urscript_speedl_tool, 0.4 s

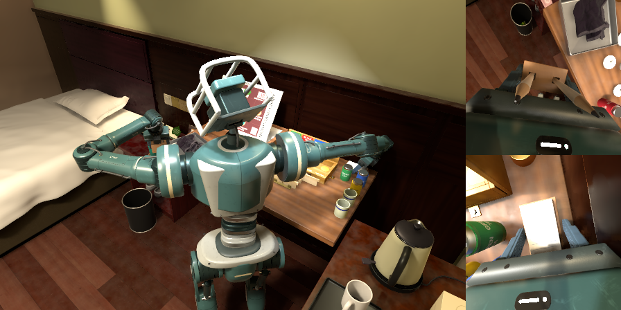R 647 938 1230, -31 91 28, 64 -2 76, 73. L -350 776 1194, -8 91 41, 98 0 20, 72. Base. Camera 1239, 0 57 82, 100 0 0

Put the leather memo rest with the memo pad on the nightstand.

speedl(in_tool([0.000, -0.001, 0.000, 0.00, 0.01, -0.01]), a=5) # right
rq_move(110) # right
speedl(in_tool([0.000, 0.000, 0.000, 0.00, 0.00, 0.00]), a=5) # left
rq_move(111) # left
set_base([0.000, 0.000, 0.000])
